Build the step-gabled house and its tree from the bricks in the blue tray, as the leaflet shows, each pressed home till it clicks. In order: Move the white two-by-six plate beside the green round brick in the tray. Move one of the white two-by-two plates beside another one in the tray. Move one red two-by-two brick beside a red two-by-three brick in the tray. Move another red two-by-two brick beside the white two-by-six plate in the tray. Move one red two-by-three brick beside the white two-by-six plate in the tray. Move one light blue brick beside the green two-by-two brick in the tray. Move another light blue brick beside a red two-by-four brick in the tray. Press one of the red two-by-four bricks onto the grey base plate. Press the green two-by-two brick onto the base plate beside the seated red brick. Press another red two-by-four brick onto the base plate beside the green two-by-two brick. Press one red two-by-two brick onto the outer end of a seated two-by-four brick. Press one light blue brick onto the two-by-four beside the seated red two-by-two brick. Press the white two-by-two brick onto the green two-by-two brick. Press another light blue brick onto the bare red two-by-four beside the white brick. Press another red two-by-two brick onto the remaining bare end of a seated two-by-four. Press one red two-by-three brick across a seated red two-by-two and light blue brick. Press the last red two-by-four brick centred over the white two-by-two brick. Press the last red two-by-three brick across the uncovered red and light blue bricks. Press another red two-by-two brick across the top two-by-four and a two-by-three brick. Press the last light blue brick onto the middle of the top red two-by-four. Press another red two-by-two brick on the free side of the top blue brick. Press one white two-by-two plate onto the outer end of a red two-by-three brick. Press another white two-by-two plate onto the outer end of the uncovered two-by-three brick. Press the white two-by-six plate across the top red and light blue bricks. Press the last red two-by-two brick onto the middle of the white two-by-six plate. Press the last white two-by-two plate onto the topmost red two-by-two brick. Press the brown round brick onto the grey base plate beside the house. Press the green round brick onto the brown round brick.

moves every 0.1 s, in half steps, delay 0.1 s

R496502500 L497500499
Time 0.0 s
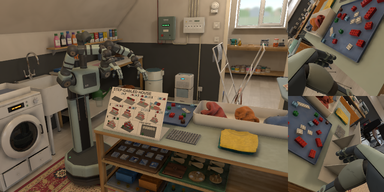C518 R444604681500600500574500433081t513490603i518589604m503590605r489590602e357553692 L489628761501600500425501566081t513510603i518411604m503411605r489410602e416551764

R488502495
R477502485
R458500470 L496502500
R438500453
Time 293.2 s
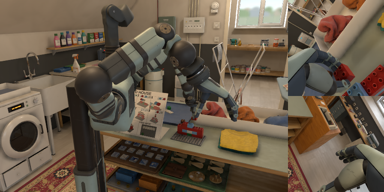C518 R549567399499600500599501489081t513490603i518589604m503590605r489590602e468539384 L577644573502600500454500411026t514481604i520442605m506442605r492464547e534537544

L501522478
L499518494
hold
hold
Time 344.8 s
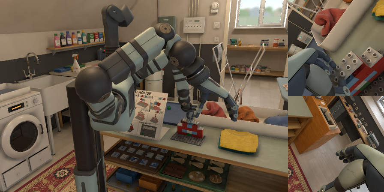C518 R549567399499600500599501489081t513490603i518589604m503590605r489590602e468539384 L569651572502600500453501412016t514481591i514442592m505463555r492465549e535541537

L498506503489498502500
L498512503480498500500
L498512503481498499500
L496510505490500500500
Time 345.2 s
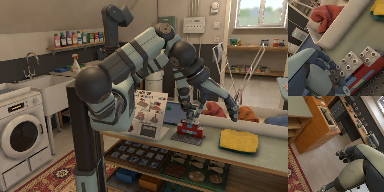C518 R549567399499600500599501489081t513490603i518589604m503590605r489590602e468539384 L569653572502599489454492411016t514481591i514442592m505463555r492465549e536539543

L496506502
hold
hold
hold
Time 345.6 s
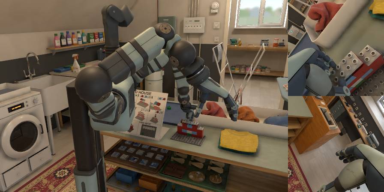C518 R549567399499600500599501489081t513490603i518589604m503590605r489590602e468539384 L569653572502599488454490412016t514481591i514442592m505463555r492465549e536539544

L499504502
L499506504500500497500
L498510503
L499510502
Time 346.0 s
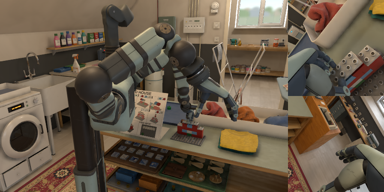C518 R549567399499600500599501489081t513490603i518589604m503590605r489590602e468539384 L569654572503599488454491412016t514481591i514442592m505463555r492465549e536540544

hold
L499504502
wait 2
L499506502t500492497i501509497
L499510502t501486495i502514494
L499512502t501483493i503517492m500499499r500499499
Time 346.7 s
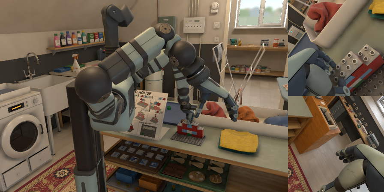C518 R549567399499600500599501489081t513490603i518589604m503590605r489590602e468539384 L569654572503599488454491412016t514481591i514442592m505463555r492465549e537541544

L497516500i503518492
L497520500m500499498r499499499
L497522500
L497526500t502483494r500500499
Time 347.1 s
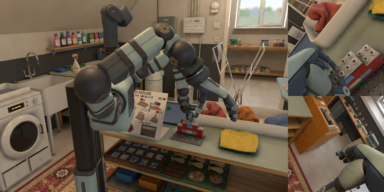C518 R549567399499600500599501489081t513490603i518589604m503590605r489590602e468539384 L569655572503599489454492412017t514481590i514441591m505462553r491464548e537542544

L497526500
L497524500
L497520500
L499514502
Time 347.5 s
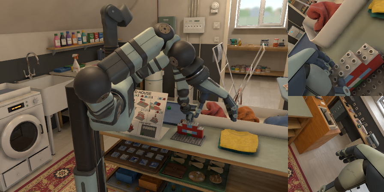C518 R549567399499600500599501489081t513490603i518589604m503590605r489590602e468539384 L569656572503599489454491412016t514481590i514443589m505462553r492464547e538542544

L498506503
hold
hold
hold
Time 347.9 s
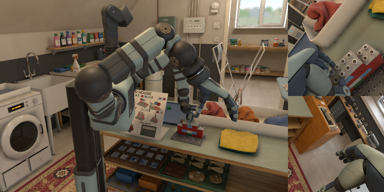C518 R549567399499600500599501489081t513490603i518589604m503590605r489590602e468539384 L569655572503599488454491412016t514481591i514444590m505462553r492464547e537542545

hold
L499508502t501486495i502512495
L499506502t500495499i500504499
Lt500501500i500501500
L499506502i500499500
L499504502t500502500
L499502502i500499500
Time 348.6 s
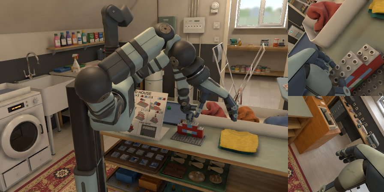C518 R549567399499600500599501489081t513490603i518589604m503590605r489590602e468539384 L569655572503599488454491412018t514482591i514442590m505462553r492464547e537541545

L499496502t500504500i500497500
L497488500t499507500i499492500m500501503r500501502
L492478494504500501500i499491501m500501506r500502505
L488476486510502500500t499503500m500502506r500502506
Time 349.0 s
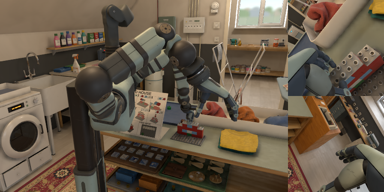C518 R549567399499600500599501489081t513490603i518589604m503590605r489590602e468539384 L569653572503599488454491412025t513488591i514437590m505463554r492465548e536539543

L486484478513502499500t500500499m500500506r500501505
L484498474513502502500m500500504r500500504
L490508480512502501500
L493514490
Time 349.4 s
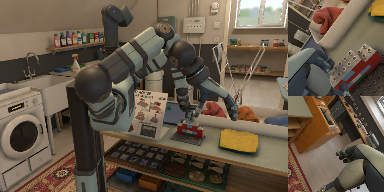C518 R549567399499600500599501489081t513490603i518589604m503590605r489590602e468539384 L567650567502600498453499412028t513489591i513432591m505463561r492466554e534540534

L496518499m500500501
L498520503500500500500
L499524502
L498528499
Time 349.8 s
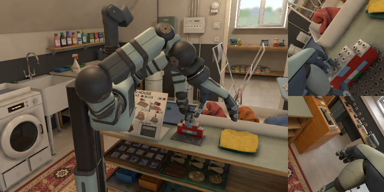C518 R549567399499600500599501489081t513490603i518589604m503590605r489590602e468539384 L566653567503600500453501412027t513489590i513434590m505463562r492466555e535543532

L497536498
L495542496i499498503
L495540496i499499505
L496542495i499498507
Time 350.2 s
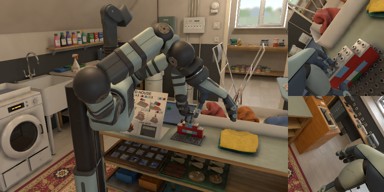C518 R548567399499600500599501489081t513490603i518589604m503590605r489590602e468539384 L566655567505600503453505412028t513489590i514433586m505463562r492466555e537546531

hold
L495536494i499497508
L495510494i499497509
L495482494i498496510
